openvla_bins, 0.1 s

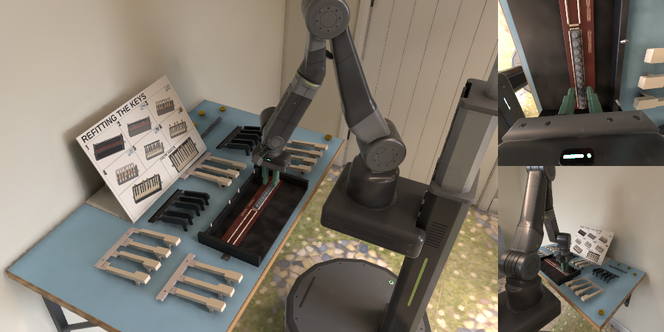R 68 49 1463, -1 78 63, -89 -29 35, 22. Base. Camera 1004, 1 -78 -63

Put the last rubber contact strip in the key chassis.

127 115 122 128 128 128 51 128 128 128
